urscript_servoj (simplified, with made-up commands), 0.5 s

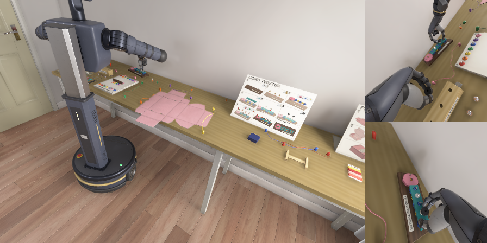R joints 61 39 -80 95 39 -58 50, 595 -139 63, -1 -1 -100, 97 25 -1, 31, tips 15 24 125, 24 70 125, 6 70 126, -10 40 65, -21 39 59. L joints 69 57 -82 110 70 -48 10, 520 170 132, 1 0 -100, -70 71 -1, 19, tips 15 -30 125, 24 -63 125, 6 -64 126, -9 -41 62, -21 -39 57. Torso joints 731. Base. Camera -1022 -819 723, 80 12 -59, 20 -98 8
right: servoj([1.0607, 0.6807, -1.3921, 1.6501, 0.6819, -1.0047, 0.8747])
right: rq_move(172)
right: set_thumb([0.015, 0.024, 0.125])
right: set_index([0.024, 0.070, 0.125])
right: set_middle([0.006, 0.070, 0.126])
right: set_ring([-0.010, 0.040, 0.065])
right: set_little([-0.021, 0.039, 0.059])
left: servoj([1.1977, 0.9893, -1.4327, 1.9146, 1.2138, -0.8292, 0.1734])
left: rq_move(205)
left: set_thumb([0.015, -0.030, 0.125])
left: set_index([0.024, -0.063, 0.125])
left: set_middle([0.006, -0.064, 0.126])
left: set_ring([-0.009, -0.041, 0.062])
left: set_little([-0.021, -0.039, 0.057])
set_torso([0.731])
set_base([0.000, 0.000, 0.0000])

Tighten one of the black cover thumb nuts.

right: servoj([1.1703, 0.6998, -1.4797, 1.4069, 1.5318, -0.7505, -0.3972])
right: set_thumb([0.015, 0.023, 0.124])
right: set_middle([0.006, 0.070, 0.125])
right: set_ring([-0.010, 0.041, 0.065])
left: servoj([1.1973, 0.9888, -1.4332, 1.9143, 1.2121, -0.8288, 0.1741])
left: rq_move(245)
left: set_thumb([0.015, -0.033, 0.124])
left: set_index([0.023, -0.062, 0.124])
left: set_middle([0.006, -0.062, 0.125])
left: set_ring([-0.010, -0.041, 0.062])
left: set_little([-0.021, -0.039, 0.056])
set_base([0.000, 0.000, 0.0003])
